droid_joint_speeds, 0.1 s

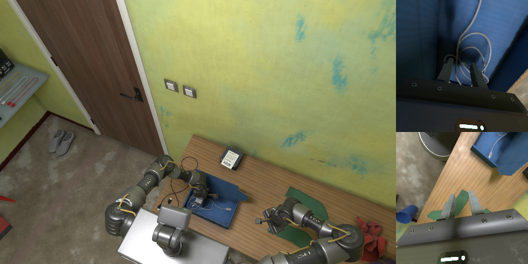R joints 103 53 -125 132 -57 -6 -152, 377 -298 322, -1 17 -99, 71 70 11, 30. L joints 63 6 -121 73 -48 -22 -112, 455 87 40, 10 0 -99, -99 0 -10, 40. Torso joints 935. Base. Camera -61 -196 1793, 46 25 -85, 41 -91 -5

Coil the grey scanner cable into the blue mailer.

[0.00, 0.00, 0.00, 0.00, 0.00, 0.00, 0.00, 0.72, 0.03, 0.02, 0.02, 0.11, -0.05, -0.05, 0.07, 0.64, 0.000, 0.000, 0.000, 0.00]
